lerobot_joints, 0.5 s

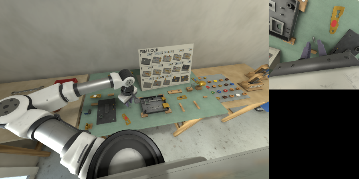R joints -65 98 88 139 84 84 66, 558 -31 43, 1 -1 -100, -64 77 -1, 24. Torso joints 613. Base. Head -10 50. Camera 246 -13 550, 63 -11 -77, -17 -99 0
{"j1.pos": -64.6, "j2.pos": 98.1, "j3.pos": 88.4, "j4.pos": 139.0, "j5.pos": 83.7, "j6.pos": 84.4, "j7.pos": 66.2, "grip.pos": 21, "t1.pos": 612.6, "forward.pos": 0.0, "left.pos": 0.0, "turn_left.pos": 0.0, "pan.pos": -9.9, "tilt.pos": 49.9}

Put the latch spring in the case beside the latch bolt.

{"j1.pos": -63.4, "j2.pos": 97.3, "j3.pos": 91.6, "j4.pos": 138.9, "j5.pos": 86.4, "j6.pos": 83.7, "j7.pos": 66.6, "grip.pos": 21, "t1.pos": 612.6, "forward.pos": -0.1, "left.pos": -0.1, "turn_left.pos": 0.0, "pan.pos": -10.0, "tilt.pos": 49.9}
